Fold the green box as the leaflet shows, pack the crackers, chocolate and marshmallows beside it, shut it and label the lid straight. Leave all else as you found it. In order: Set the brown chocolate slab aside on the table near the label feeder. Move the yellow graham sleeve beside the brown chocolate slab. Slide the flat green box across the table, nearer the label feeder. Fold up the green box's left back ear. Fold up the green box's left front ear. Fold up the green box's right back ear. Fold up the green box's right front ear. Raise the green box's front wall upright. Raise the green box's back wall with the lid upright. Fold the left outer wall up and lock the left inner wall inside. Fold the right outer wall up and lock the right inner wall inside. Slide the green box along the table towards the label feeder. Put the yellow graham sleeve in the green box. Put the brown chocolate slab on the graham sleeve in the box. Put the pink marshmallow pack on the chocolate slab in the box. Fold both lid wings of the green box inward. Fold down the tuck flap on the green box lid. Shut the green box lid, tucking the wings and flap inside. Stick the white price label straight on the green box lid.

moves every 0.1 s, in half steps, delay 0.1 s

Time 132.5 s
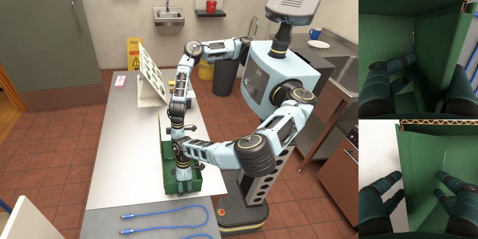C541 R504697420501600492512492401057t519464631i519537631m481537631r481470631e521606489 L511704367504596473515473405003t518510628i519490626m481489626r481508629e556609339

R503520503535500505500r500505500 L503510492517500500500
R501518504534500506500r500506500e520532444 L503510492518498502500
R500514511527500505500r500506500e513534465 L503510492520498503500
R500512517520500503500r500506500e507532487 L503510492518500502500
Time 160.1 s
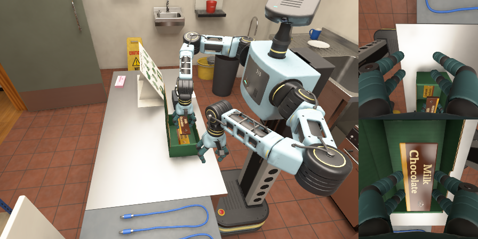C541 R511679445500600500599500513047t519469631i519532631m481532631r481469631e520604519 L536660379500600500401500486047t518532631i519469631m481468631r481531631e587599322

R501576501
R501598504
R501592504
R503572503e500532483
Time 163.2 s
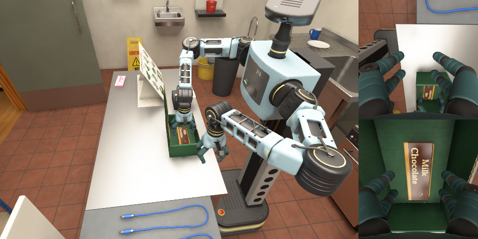C541 R511686446500600500599500513076t519454631i519546631m481546631r481454631e521606519 L536660378500600500401500486047t518532631i519469631m481468631r481531631e587599322

R505414651501502499500
R503432690501510499500
R505444705501518499500
R502454708501526499500
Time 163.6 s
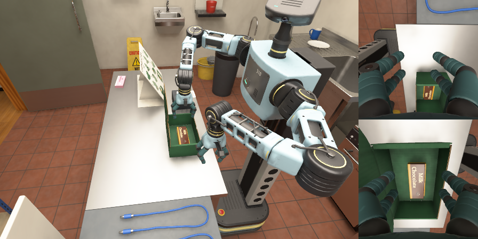C541 R511672468499600499599501511076t519454631i519546631m481546631r481454631e532600545 L536660378500600500401500486047t518532631i519469631m481468631r481531631e587599322

R499460708501528499500
R496464708501530499500
R495468709501534499500
R492470709501536499500
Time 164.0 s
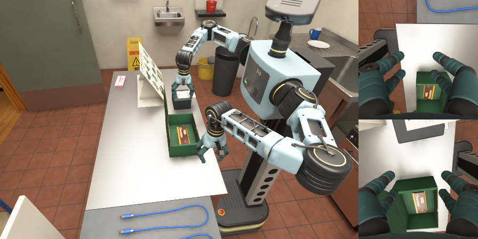C541 R509666501499600499600501495076t519454631i519546631m481546631r481454631e556602566 L536660379500600500401500486047t518532631i519469631m481468631r481531631e587599322

R488472711504538499500
R482474711504540499500
R478478712504540499500e579518515
R475480712503540500500e552514508
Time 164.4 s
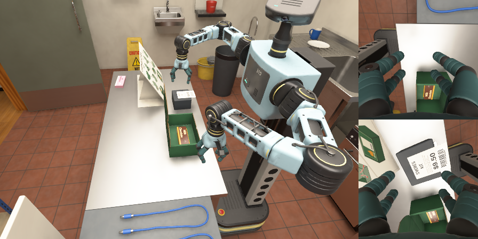C541 R507661534500600499597500475076t519454631i519546631m481546631r481454631e575605573 L536660379500600500401500486047t518532631i519469631m481468631r481531631e587599322

R478484678503534500500e531510503
R489490614e514504500
R498496555503512500500e503502500
R501498518
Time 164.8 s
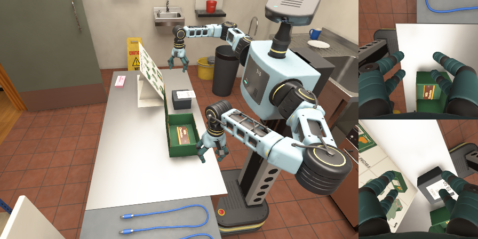C541 R503659560500600499591500459076t519454631i519546631m481546631r481454631e579606573 L536659379500600500401500486047t518532631i519469631m481468631r481531631e587599322

hold
hold
hold
R503492500e497494500 L503492500e500496500
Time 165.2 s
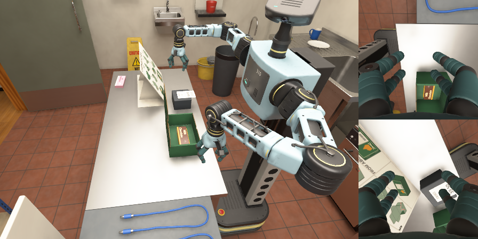C541 R503659562500600500590500457076t519454631i519546631m481546631r481454631e579606573 L536660379500600500401500486047t518532631i519469631m481468631r481531631e587599322

R503480500e497482500 L503480500e500484500
R501464499e497468500 L503464500e500470500
R501448499e497460500 L501448499e500458500
R501448499e497458500 L501448499e500456500
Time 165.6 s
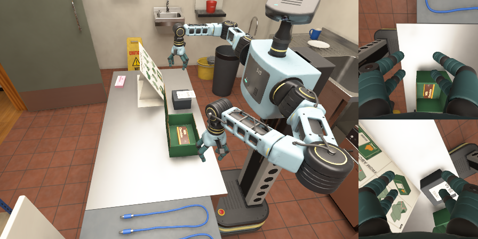C541 R503655562500600500590500457076t519454631i519546631m481546631r481454631e579602573 L536656379500600500401500486047t518532631i519469631m481468631r481531631e587595322

R503452500e497460500 L501452499e499458499
R503456500e497458500 L503458500e497458500
R503452500e497454500 L503454500e499454499
R503448500e497448500 L503450500e500450500
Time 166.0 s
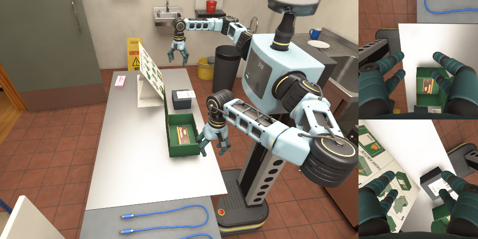C541 R503647562500600500590500457076t519454631i519546631m481546631r481454631e579595573 L536648379500600500401500486047t518532631i519469631m481468631r481531631e587588322

R504448499e497448500 L501450499e500448500
R503450497e497450500 L501450499e500452500
R503456497e497456500 L501456499e499454499
R501456499e497456500 L503456500e500456500
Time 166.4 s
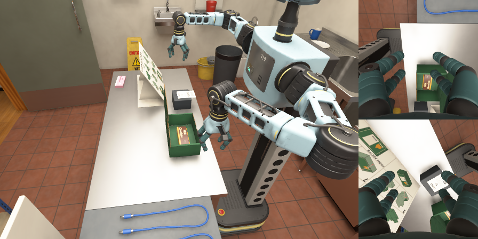C541 R503639562500600500590500457076t519454631i519546631m481546631r481454631e579587573 L536640379500600500401500486047t518532631i519469631m481468631r481531631e587580322

R501456499e497458500 L503456500e499456499
R503456500e497456500 L504456499e500456500
R503454500e499454499 L503456497e500456500
R503452500e499452499 L503454497e500454500
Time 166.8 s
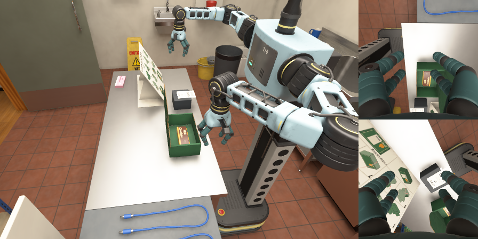C541 R503633562500600500590500457076t519454631i519546631m481546631r481454631e579580573 L536633379500600500401500486047t518532631i519469631m481468631r481531631e587573322

R504450499e497450500 L501452499e499452501
R503452497e497452500 L503454500e499452499
R503458497e497452500 L503458500e497454500
R501468499e497456500 L503468500e497458500
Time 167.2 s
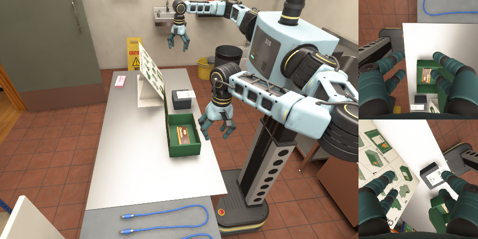C541 R503625562500600500590500457076t519454631i519546631m481546631r481454631e579573573 L536626379500600500401500486047t518532631i519469631m481468631r481531631e587565322

hold
hold
hold
hold
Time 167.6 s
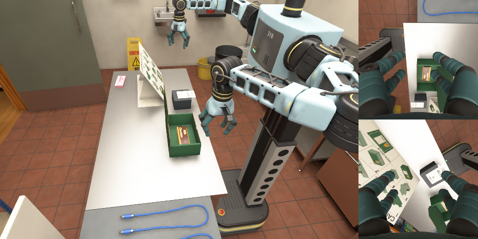C541 R503622562500600500590500457076t519454631i519546631m481546631r481454631e579569573 L536623379500600500401500486047t518532631i519469631m481468631r481531631e586562322

B500499501
B501495503
B503488508
L501498501 B506479513
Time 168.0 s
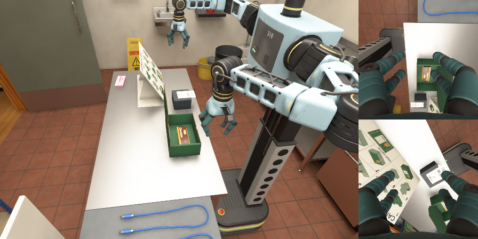C541 R501621562500600500591500458076t519454631i519546631m481546631r481454631e577569575 L536623379500600500401500485047t518532631i519469631m481468631r481531631e587562324

B509471519
R498504510 B511464523
B512458528
B514453531
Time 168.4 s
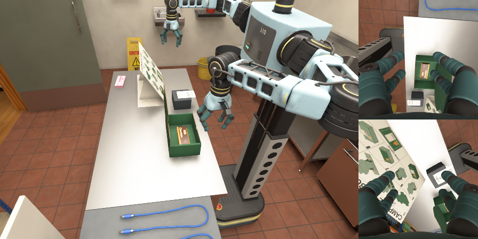C541 R487622568500600500593500464076t519454631i519546631m481546631r481454631e562569586 L534623389500600500402500479047t518532631i519469631m481468631r481531631e589562336

B516448535
B517443537
B518440540
B519438541
